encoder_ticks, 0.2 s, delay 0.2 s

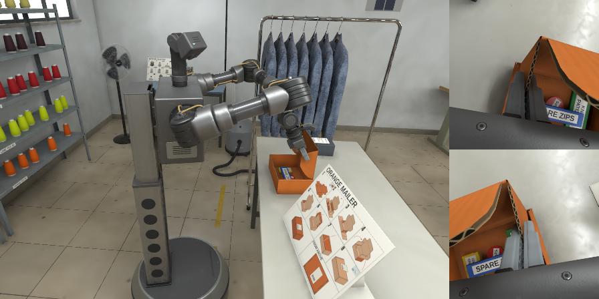R joints 111 7 -117 102 -72 -14 18, 600 -108 194, 50 -13 -86, -26 -97 -1, 2. L joints 102 18 -105 97 -68 -20 -16, 636 116 191, 51 -5 -86, -8 -100 1, 2. Torso joints 734. Base. Camera 53 -1151 795, 14 88 -45, 99 -15 2
3309,2129,719,3204,1232,1890,2255,2,3214,2252,849,3156,1270,1826,1864,2,734,0,0,2048

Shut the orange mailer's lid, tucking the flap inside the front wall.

3312,2088,668,3307,1233,1803,2416,0,3190,2283,837,3279,1277,1711,1954,0,732,0,0,2048
